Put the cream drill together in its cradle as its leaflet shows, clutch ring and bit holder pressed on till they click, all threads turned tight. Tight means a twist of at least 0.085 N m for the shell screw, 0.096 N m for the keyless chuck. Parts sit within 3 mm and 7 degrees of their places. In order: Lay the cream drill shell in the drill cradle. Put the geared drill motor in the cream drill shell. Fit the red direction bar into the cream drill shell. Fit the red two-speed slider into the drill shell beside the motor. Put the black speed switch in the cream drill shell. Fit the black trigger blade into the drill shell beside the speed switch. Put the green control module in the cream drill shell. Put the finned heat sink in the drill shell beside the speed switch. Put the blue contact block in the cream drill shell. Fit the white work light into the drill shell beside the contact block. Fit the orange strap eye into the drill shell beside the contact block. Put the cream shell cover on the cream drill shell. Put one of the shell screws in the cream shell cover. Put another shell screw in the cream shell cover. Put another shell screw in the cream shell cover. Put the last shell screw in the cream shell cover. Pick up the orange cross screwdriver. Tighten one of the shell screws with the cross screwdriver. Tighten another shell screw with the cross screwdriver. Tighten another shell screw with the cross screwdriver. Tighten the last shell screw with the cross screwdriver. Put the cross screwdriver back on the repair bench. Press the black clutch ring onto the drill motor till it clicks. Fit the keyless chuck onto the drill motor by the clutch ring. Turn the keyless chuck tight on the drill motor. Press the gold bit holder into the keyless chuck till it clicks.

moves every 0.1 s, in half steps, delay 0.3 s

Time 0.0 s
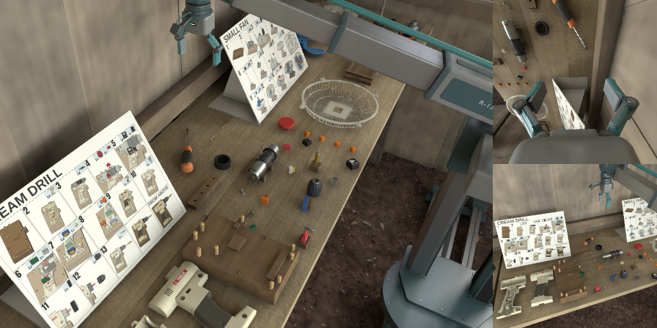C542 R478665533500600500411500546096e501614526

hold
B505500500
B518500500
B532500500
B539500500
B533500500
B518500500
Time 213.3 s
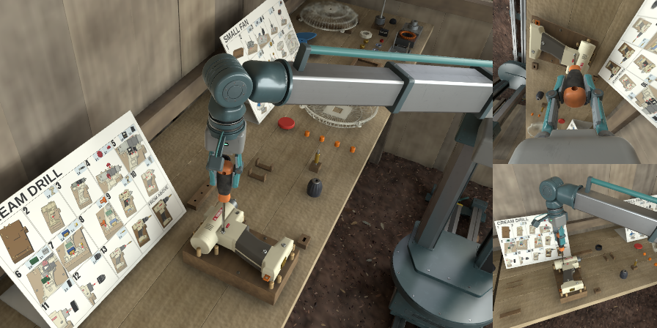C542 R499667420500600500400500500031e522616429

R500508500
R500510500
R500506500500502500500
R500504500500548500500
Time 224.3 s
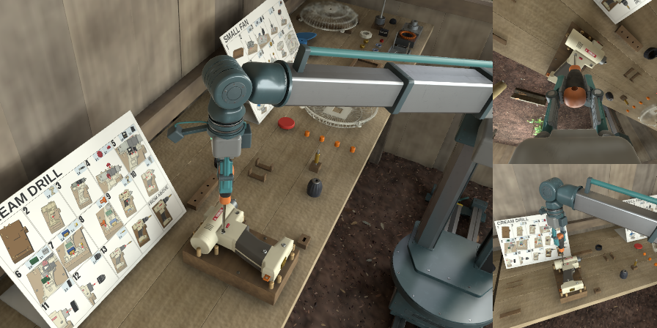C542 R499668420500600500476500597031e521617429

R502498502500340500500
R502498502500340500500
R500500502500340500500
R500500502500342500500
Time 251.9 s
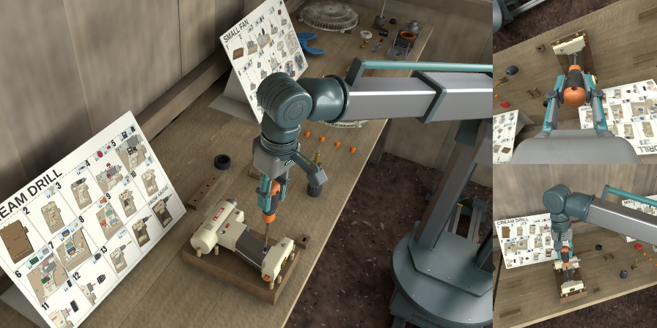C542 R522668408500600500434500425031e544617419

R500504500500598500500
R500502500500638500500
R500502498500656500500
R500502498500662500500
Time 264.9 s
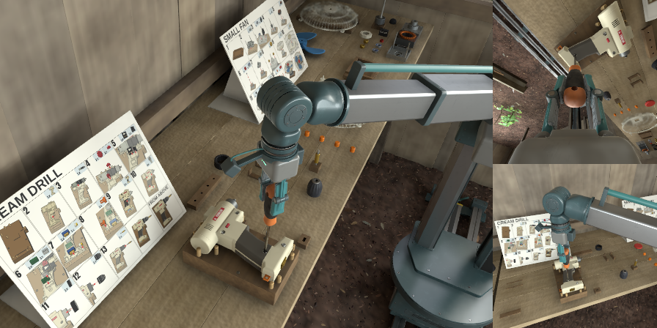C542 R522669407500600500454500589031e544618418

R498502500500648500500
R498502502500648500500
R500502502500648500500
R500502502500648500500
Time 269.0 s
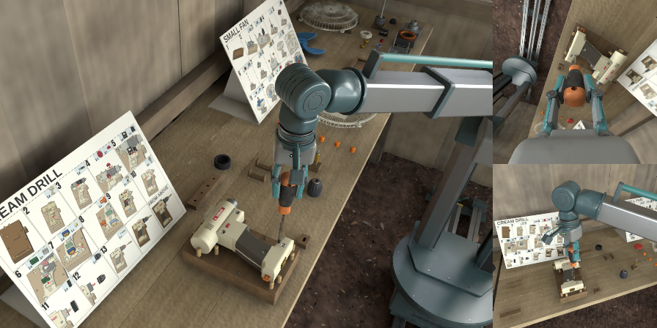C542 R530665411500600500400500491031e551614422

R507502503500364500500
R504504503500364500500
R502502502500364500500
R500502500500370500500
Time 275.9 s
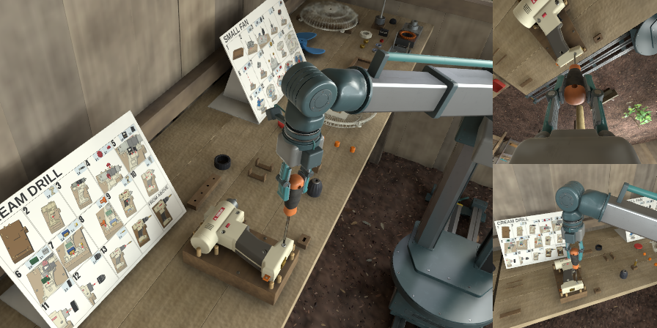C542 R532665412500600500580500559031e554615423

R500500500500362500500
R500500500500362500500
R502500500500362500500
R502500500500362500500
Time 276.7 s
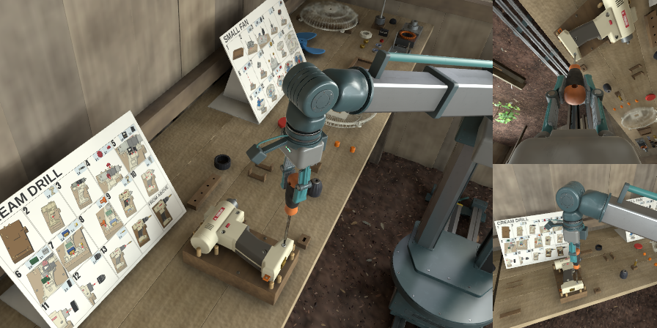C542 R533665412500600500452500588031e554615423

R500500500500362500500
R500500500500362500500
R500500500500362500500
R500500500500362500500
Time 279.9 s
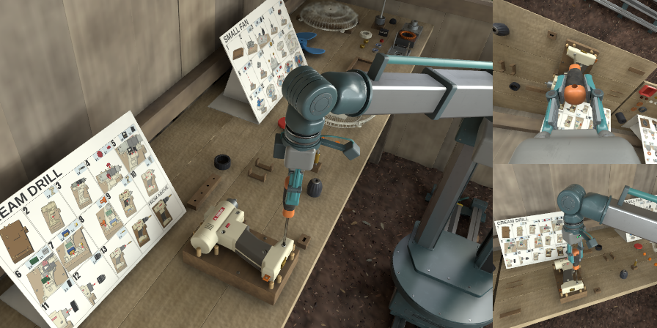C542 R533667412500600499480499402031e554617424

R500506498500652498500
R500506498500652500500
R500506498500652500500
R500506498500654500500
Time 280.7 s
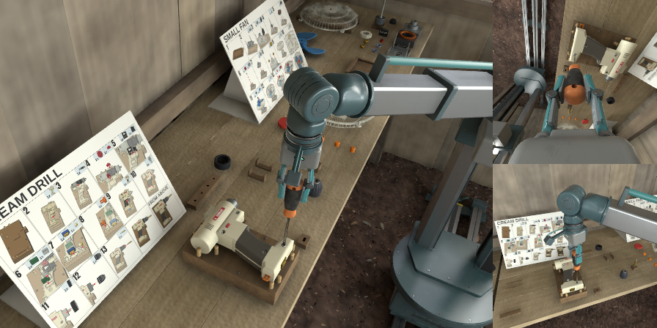C542 R533667412499600500405499530031e555617423

R498506498500652500500
R498506500500652500500
R498506500500652500500
R498506500500654500500
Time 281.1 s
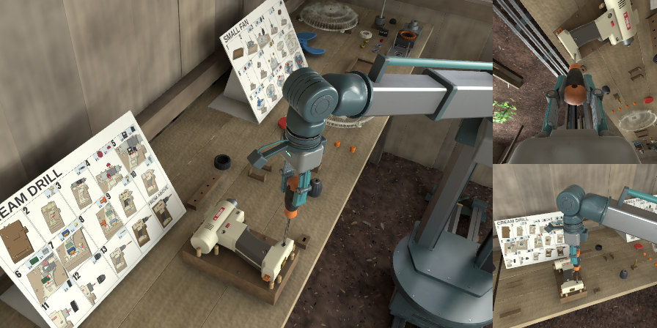C542 R533667412500600500449500586031e554617423

R500506500500654500500
R500506500500652500500
R500506500500652500500
R500506500500652500500
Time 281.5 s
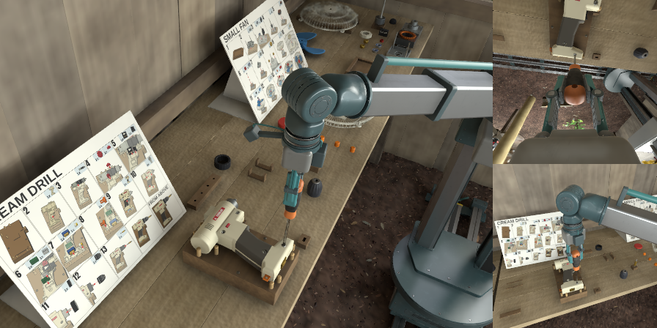C542 R533667412500600500540500592031e554617423

R500506500500652500500
R500506500500652500500
R500506500500652500500
R500506502500654500500
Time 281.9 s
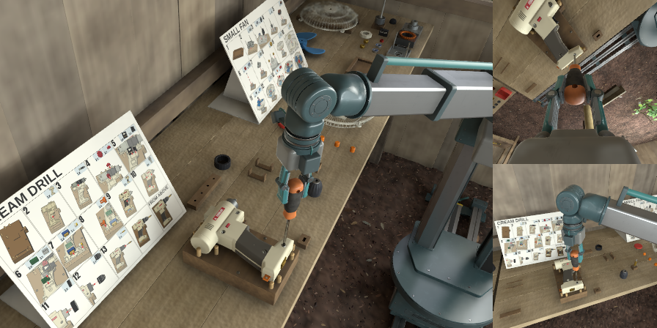C542 R533667412500600500595500532031e554617423

R500506502500646500500
R500506500500606500500
R500506500500560500500
hold
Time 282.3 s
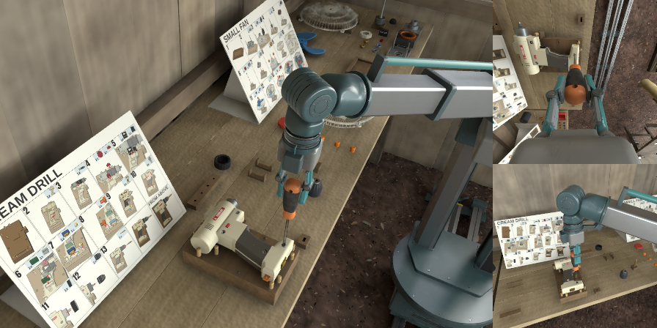C542 R533668412500600500587500451031e554617423

hold
hold
hold
R498504500500492500500
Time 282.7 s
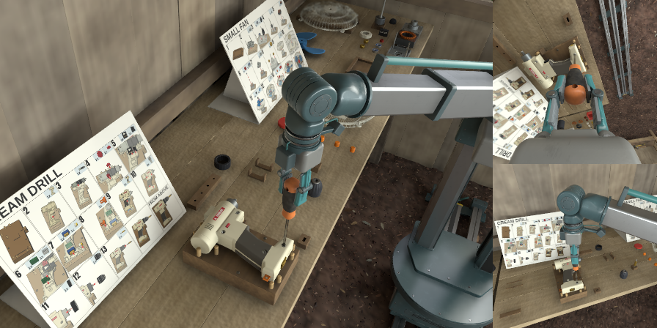C542 R533668412500600500564500423031e554617423

R498502500500482500500
R498496500500478500500
R500490500500474500500
R500488500500446500500
R500488500500410500500
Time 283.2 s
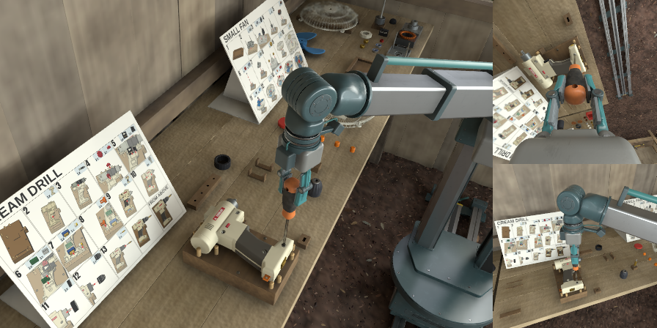C542 R533668412500600500566500425031e554617423

R500492498500382500500
R500494498500368500500
R500492498500364500500
R500492500500362500500
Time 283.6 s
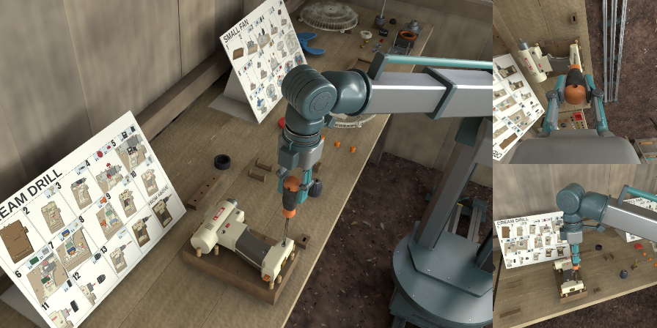C542 R533666412500600500583500445031e554616423

R500494500500362500500
R500498500500362500500
R502498500500362500500
R502500500500362500500
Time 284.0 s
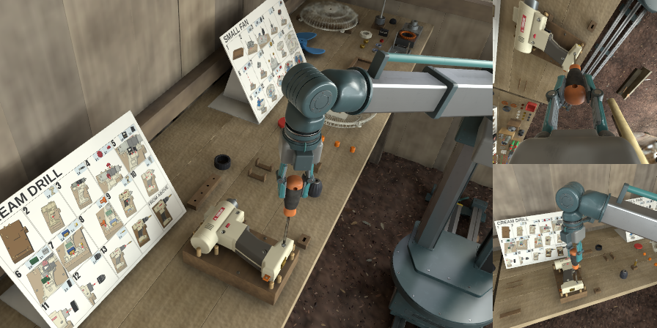C542 R533665412500600500599500515031e554615423

R502500500500362500500
R500500500500362500500
R500500500500362500500
R500500500500362500500
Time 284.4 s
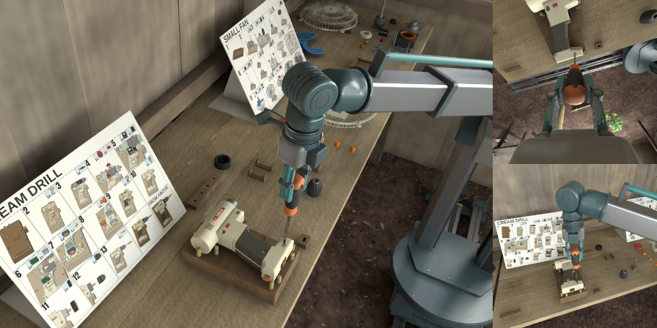C542 R533665412500600500561500580031e554615423

R502500500500362500500
R502500500500362500500
R500498500500362500500
R500498500500362500500
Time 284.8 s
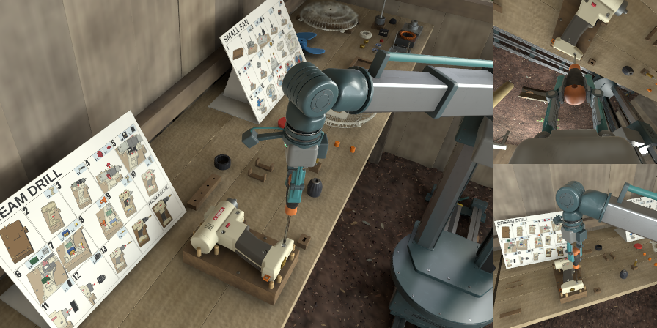C542 R533665412500600500489500599031e554615423

R500498500500362500500
R500500502500362500500
R500500502500362500500
R500500502500362500500
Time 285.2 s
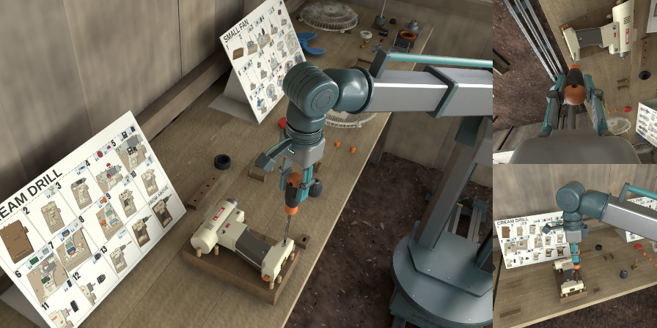C542 R533665412500600500423500564031e554615423

R500500500500362500500
R500500500500360500500
R500500500500360500500
R500502500500362500500
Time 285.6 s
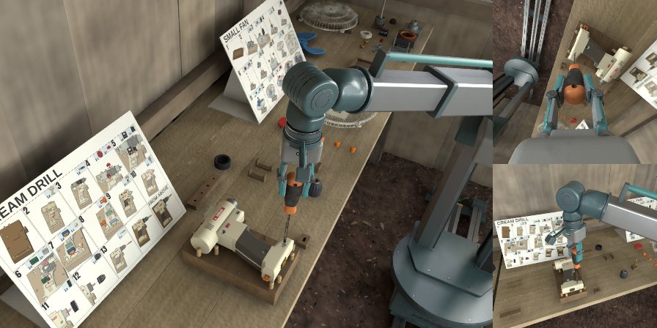C542 R533665412500600500400500493031e554615423

R500502500500362500500
R500504500500362500500
R498502500500362500500
R498502500500368500500
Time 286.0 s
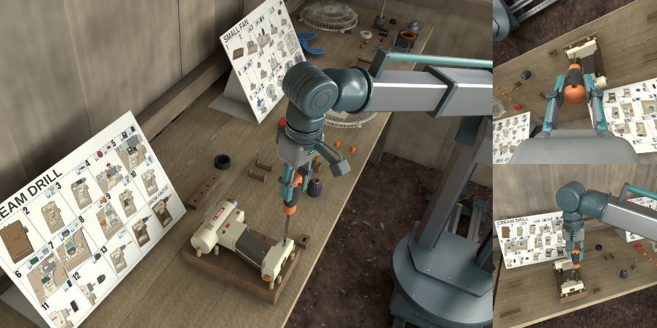C542 R533665412500600500433500425031e554615423

R500500500498404500500
R500500500
hold
R500500500500494500500
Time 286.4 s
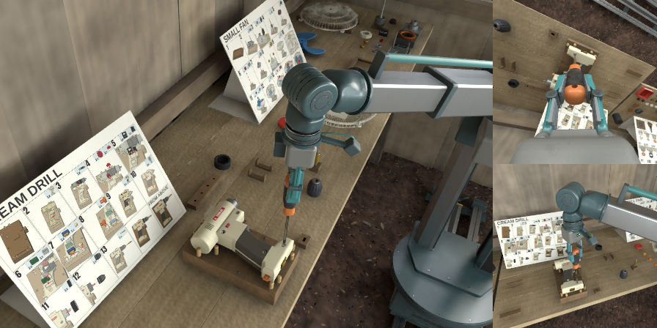C542 R533665412500600500503500400031e554615423

hold
hold
hold
hold
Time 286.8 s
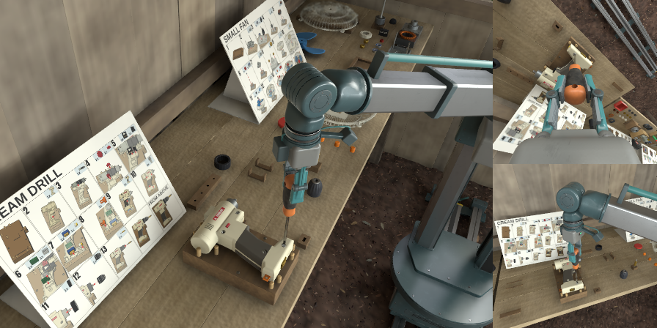C542 R533666412500600499526499404031e554615423

hold
R500500500
R500504502
R500510502
R500514502
R500514500
R500510500500508502500
R502508500500546500500
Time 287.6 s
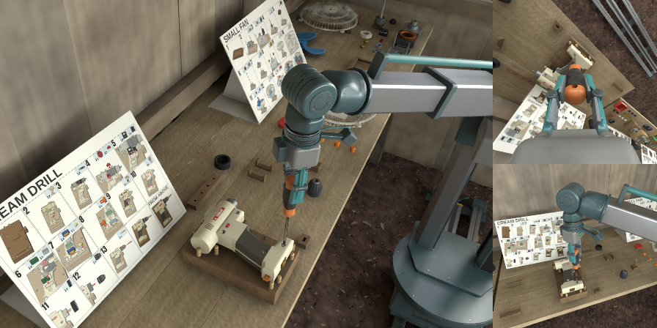C542 R533666412500600500527500404031e554616423

R500508500500592500500
R500508500500628500500
R500508500502644500500
R500508500502650500500
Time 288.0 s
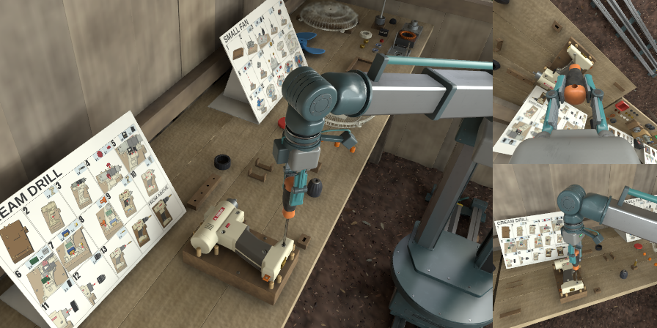C542 R533667412500600499525499403031e554617424

R500508500500652498500
R500508500500652498500
R500508500500652498500
R500506498500652498500
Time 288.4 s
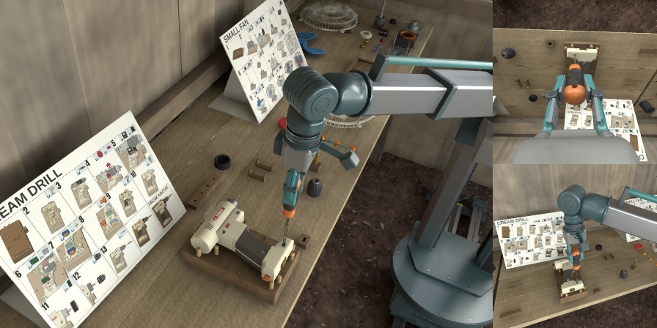C542 R533667412499600500451499413031e555617424

R500506498500652498500
R500506498500652498500
R500506498500652498500
R500506498500652498500
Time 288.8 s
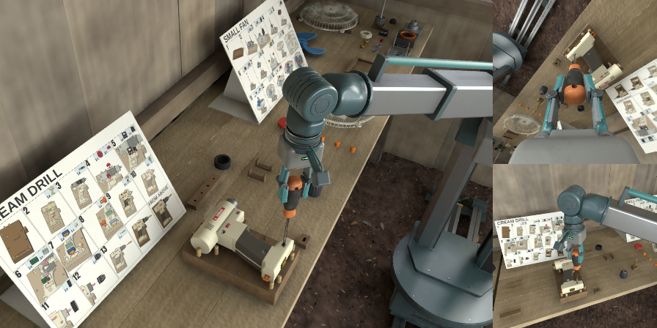C542 R533668412500600500402499478031e554617424

R500506498500654498500
R500506498500654500500
R500506500500652500500
R500506500500652500500
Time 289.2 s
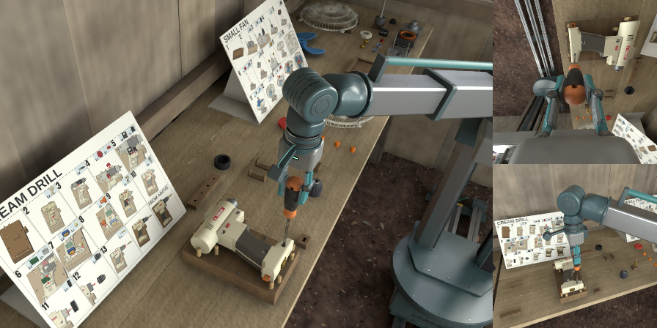C542 R533668412500600500419500558031e554617423

R498506500500652498500
R498506500500652498500
R498506500500652498500
R500506500500652500500
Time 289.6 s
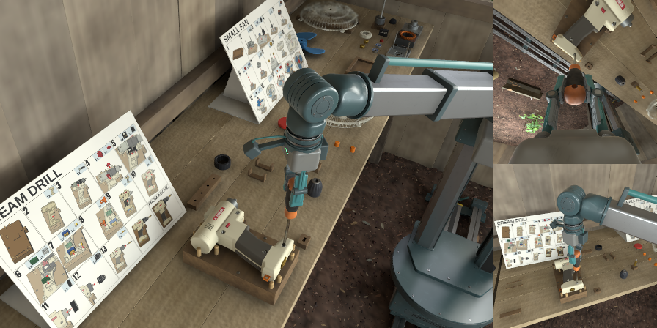C542 R533668412500600500489500599031e555617423

R500506500500652500500
R500506500500652500500
R498506500500652500500
R498506500500652500500
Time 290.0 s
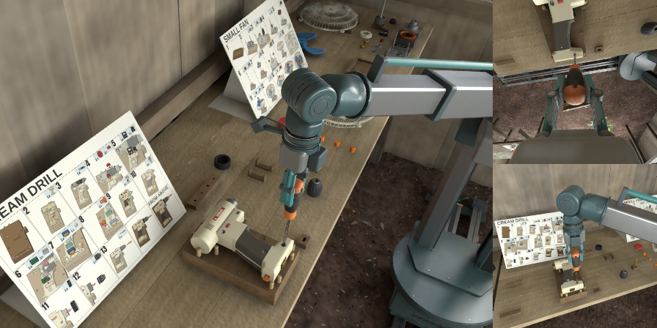C542 R533668412500600500566500575031e554617423

R500506500500654500500
R500506500500654500500
R500506500500646500500
R500506500500606500500
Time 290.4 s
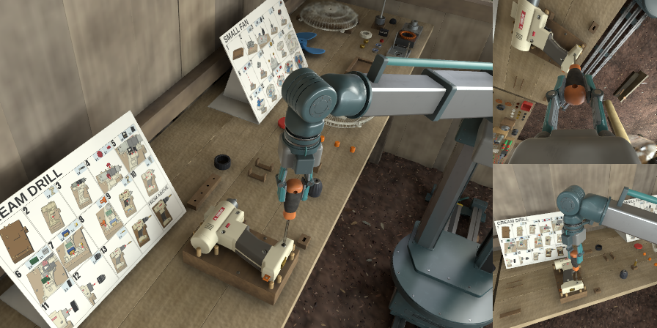C542 R533668412500600500600500501031e554617423

R500506500500560500500
hold
hold
hold
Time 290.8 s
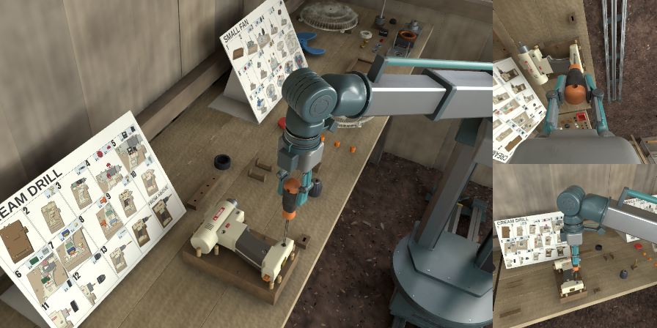C542 R533668412500600500571500430031e554617423

hold
R498504500500490500500
R498500500500482500500
R498494500500478500500
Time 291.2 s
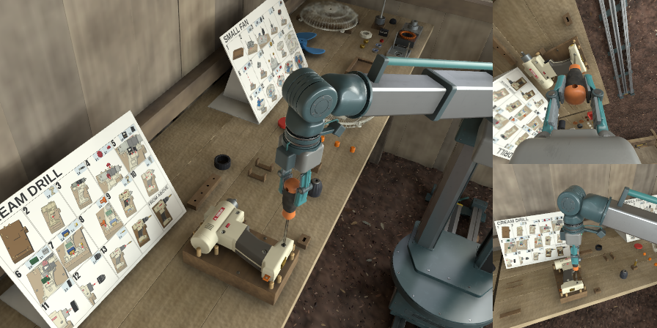C542 R533668412500600500564500423031e554617423

R500490500500474500500
R500488500500446500500
R500490500500410500500
R500492500500382500500
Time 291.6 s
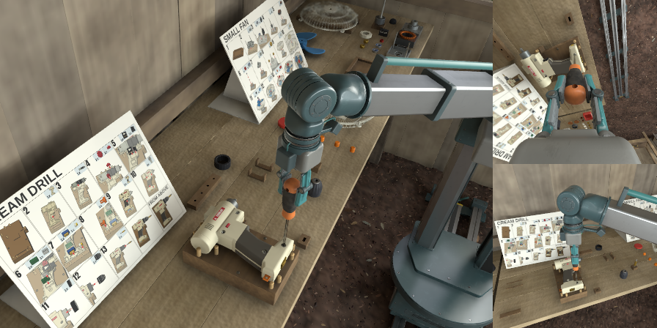C542 R533668412500600500569500427031e554617423

R500492500500368500500
R500490498500364500500
R500490498500362500500
R500494498500362500500
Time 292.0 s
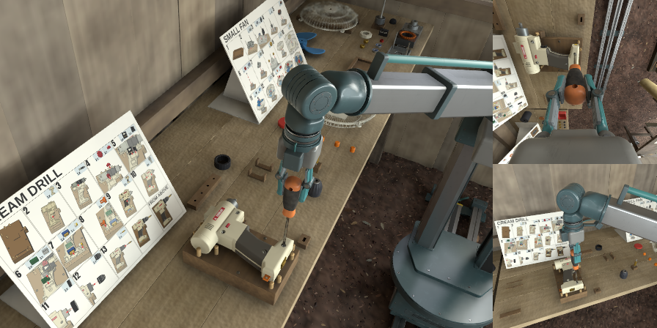C542 R533666412500600500595500469031e554616423

R500496500500362500500
R502498500500362500500
R502498500500362500500
R502500500500362500500
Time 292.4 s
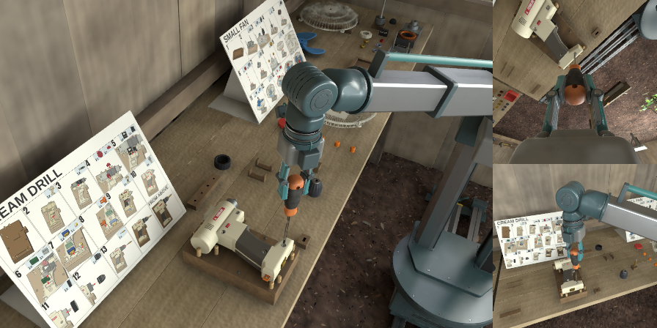C542 R533665412500600500590500543031e554615423

R500500500500362500500
R500500500500362500500
R500500500500362500500
R500500500500362500500
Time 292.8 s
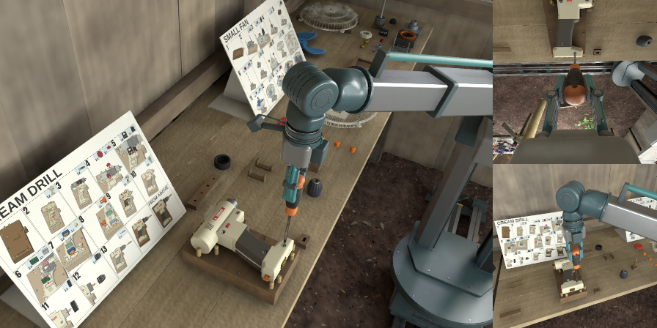C542 R533665412500600500536500593031e554614423

R502500500500362500500
R502500500500362500500
R502500500500362500500
R500498502500362500500
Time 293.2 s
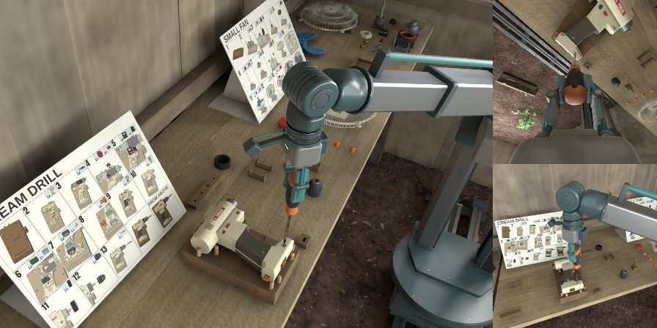C542 R533665412500600500461500592031e554615423

R500498502500362500500
R500498502500362500500
R500500500500362500500
R500500500500360500500
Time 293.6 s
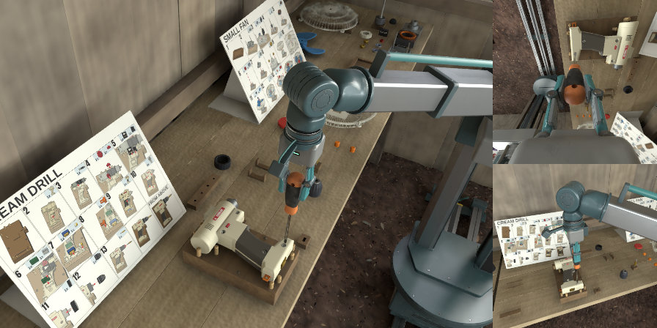C542 R533665412500600500408500540031e554615423

R498500500500360500500
R498502500500362500500
R500502500500362500500
R500504500500362500500
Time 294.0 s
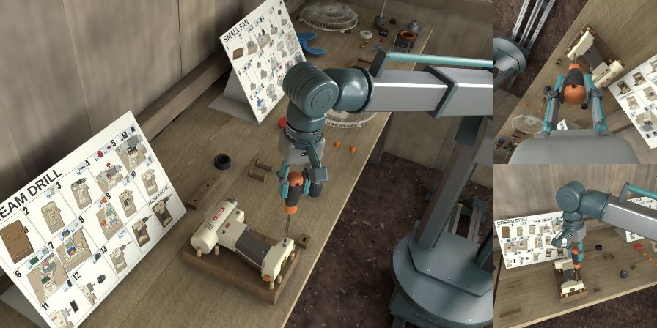C542 R533665412500600500403500474031e554615423

R500502500500362500500
R500502500500362500500
R500502500498368500500
R500500500498404500500
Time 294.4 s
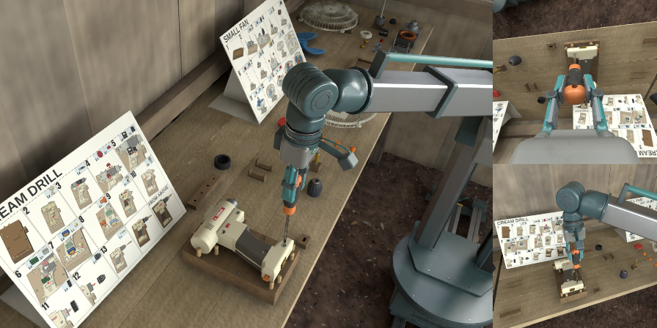C542 R533665412500600500457500410031e554615423

hold
R500500500500480500500
hold
R500500500
